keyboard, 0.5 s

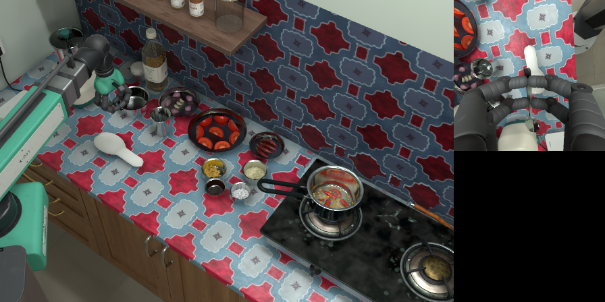R -363 1426 1346, 10 99 -7, -73 3 -69, 0, tips 18 -8 129, 18 6 129, -18 9 130, -18 -8 131. Camera 2481, 0 78 63, 100 0 0

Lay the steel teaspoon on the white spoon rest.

> a8 w1 k1 q6
